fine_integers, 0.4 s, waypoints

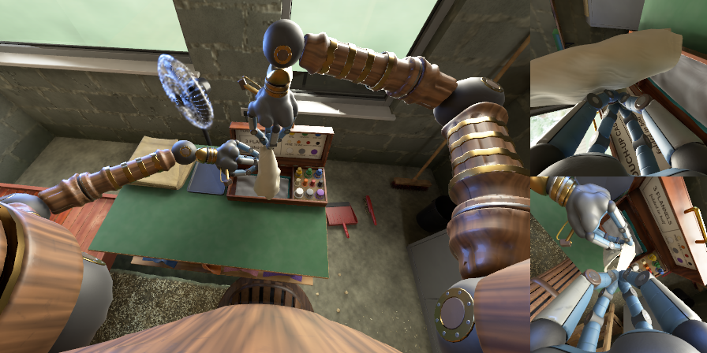R 545 23 1223, 0 9 -100, 18 -98 -9, 1, tips 0 -10 179, 8 1 179, -1 10 180, -13 0 179. L 584 55 1054, 23 -88 -41, -76 10 -64, 2, tips 0 11 181, 15 1 183, -1 -10 184, -15 -3 181. Camera 104 4 1709, 53 4 -85, 7 -100 0
54492,2262,122264,-30427,-2733,-148,51,0,-965,17911,794,59,17883,-102,1046,18006,-1317,-31,17931,58407,5492,105397,12120,-20986,15085,159,0,1093,18132,1470,150,18290,-53,-1026,18354,-1534,-269,18150

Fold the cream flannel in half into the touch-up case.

54499,2273,122300,-30434,-2718,-141,0,0,1509,16194,-2658,6,15182,30,-2702,15173,2282,40,15289,58417,5506,105370,12126,-20987,15082,0,0,-1760,16175,-2836,20,15080,-49,3508,15290,2803,-28,15124
